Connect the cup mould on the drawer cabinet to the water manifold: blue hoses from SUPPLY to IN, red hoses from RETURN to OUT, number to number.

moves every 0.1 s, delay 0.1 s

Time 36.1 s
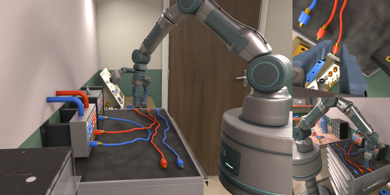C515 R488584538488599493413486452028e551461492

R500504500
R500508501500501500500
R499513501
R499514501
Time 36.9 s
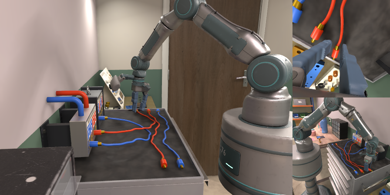C515 R486594539488599493413486453028e547466495

R502503499
R502501499
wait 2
R501499499500500500485
hold
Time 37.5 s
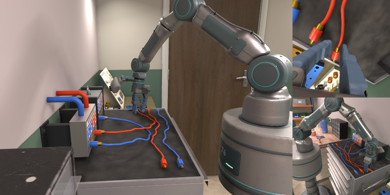C515 R486595539488599493413486453028e547467495

hold
hold
R501499500501500500493
R501499500500500500493
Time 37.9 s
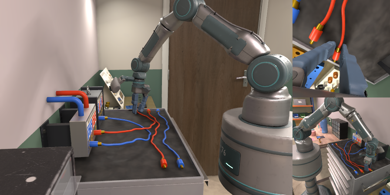C515 R486595539488599493413486453017e547467495

R501496499
R501490497
R498481490501495500500
R494472478501487500500
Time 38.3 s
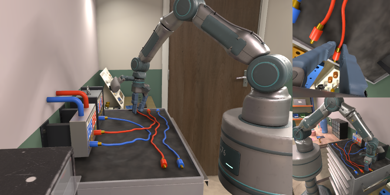C515 R486592537488599493414487451017e548465494

R489470465501477499500
R486474455500469498500
R483481450500465497500
R481486448500464497500
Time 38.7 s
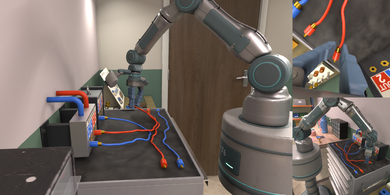C515 R481582523493599492435489425017e546459483

R480491448501463498500
R479496447501463498500
R479501450501466499500
R478506454501471499500
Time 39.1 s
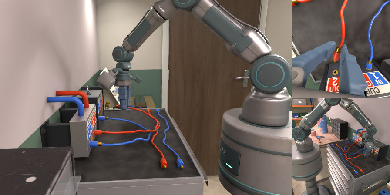C515 R470580500502600492487493401017e539459472

R481508466501479500500
R486508479500489500500
R493506491499496500500
R498502497
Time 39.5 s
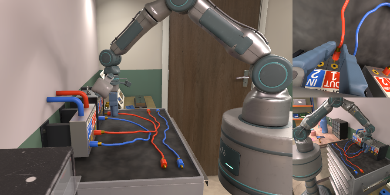C515 R464583490504600494507494400017e534463468

R500499499500500501500
R501498499
hold
hold
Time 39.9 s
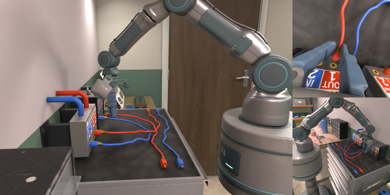C515 R464584490503600493508493401017e534463468

R499498499
R497498499500501501500
R495498498
R494498498
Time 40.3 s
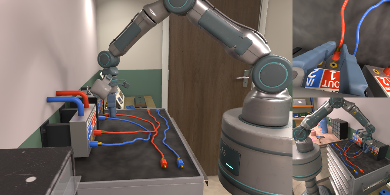C515 R462584490503600493507493400017e534464468

R493498498500500501500
R492499498
R491498498
R490498498
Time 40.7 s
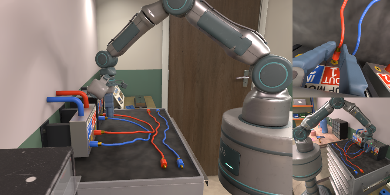C515 R459584490502600493506493400017e532466467

R489498498
R488498498
R488498498
R487498498
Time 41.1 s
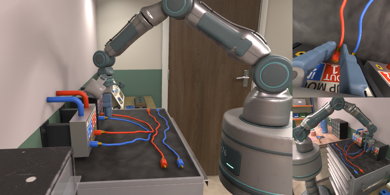C515 R458583490503600493506493400017e530468468

hold
hold
hold
hold
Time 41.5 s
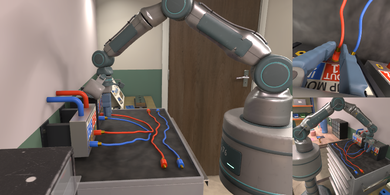C515 R457583490503600493506493400017e530468467

R488497498500499501500
R487497498
R487497498501500501500
R487498498
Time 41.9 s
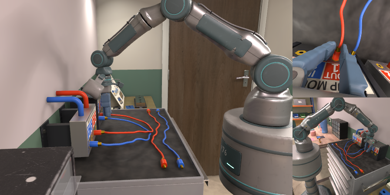C515 R457583490505600493505493400017e529470467

hold
hold
R492498499
R496498499500499502500
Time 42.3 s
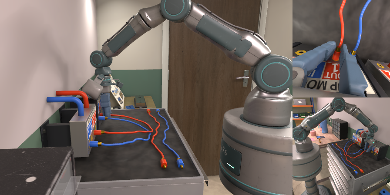C515 R457583490506600493505493400017e529470467

R500498499
R502498499
hold
hold
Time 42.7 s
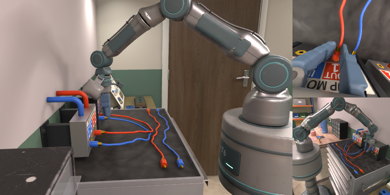C515 R457584490505600493506493400017e530468467

R502498499500500501511
hold
hold
hold
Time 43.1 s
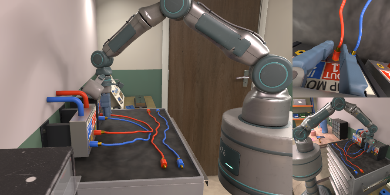C515 R457584489504600493506493400028e530468467

R502497499
R503494498
R505490495500499501500
R512485486501496504500
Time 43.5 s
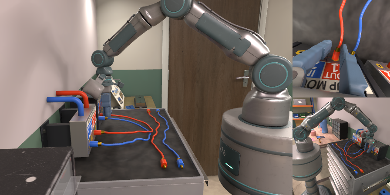C515 R457582489504600493506493400028e532466467

R520482476502492507500
R528483463504485512500
R533487454504477515500
R536492449505470515500
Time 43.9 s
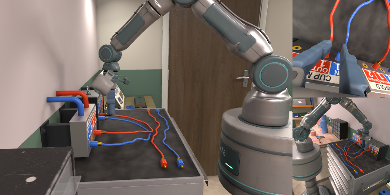C515 R467576475489599497527500404028e545450458

R538495448506467514500
R539499447506465509500
R540501446506465504500
R540503446506465500500
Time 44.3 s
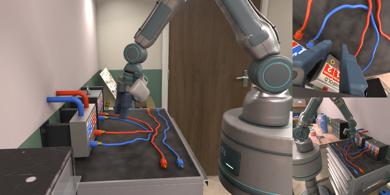C515 R482575454476597498568515428028e558439447

R540504446506465497500
R541505446505465493500
R542507447505465489500
R542509449504467486500
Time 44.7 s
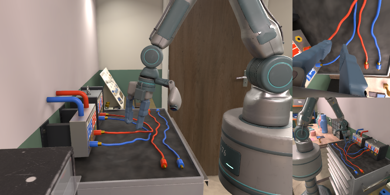C515 R497577434482598496592515465028e563436438

R540510451504470485500
R535510458503477484500
R530510467503484485500
R520509479502492488500
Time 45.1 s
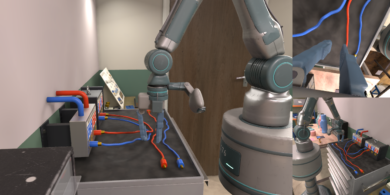C515 R511582416504600499600496503028e560439428

R512507489502498491500
R505504496
hold
hold
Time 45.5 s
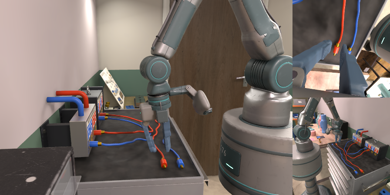C515 R515585411514599502599486507028e557441425

hold
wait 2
R500499501
hold
hold
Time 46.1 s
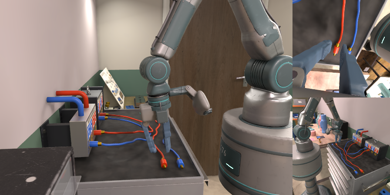C515 R515585411514599502599486507028e557441425

R501499501
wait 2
R502503499
R503507498500501500500
R504511498
R504514499499501500500
